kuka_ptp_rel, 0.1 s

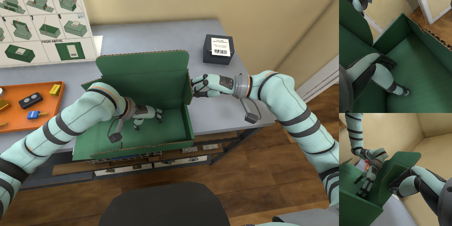R joints 18 49 -7 127 116 -53 -27, 412 -119 959, 23 66 -72, 23 68 70, 0, tips 11 34 103, 18 40 105, 3 42 105. L joints 45 34 -42 121 82 -90 24, 392 16 833, 1 -1 -100, -27 96 -1, 69, tips 12 3 104, 17 -80 105, 3 -78 104. Torso joints 200. Base. Head -8 50. Camera 157 -13 1304, 50 -9 -86, -14 -99 2

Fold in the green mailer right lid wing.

R: PTP_REL {A1 0.63, A2 -1.25, A3 -2.33, A4 2.33, A5 -12.30, A6 2.82, A7 8.94}
L: PTP_REL {A1 -0.03, A2 0.03, A3 0.03, A4 -0.02, A5 0.03, A6 0.03, A7 -0.07}
L: GRIP(68.6)
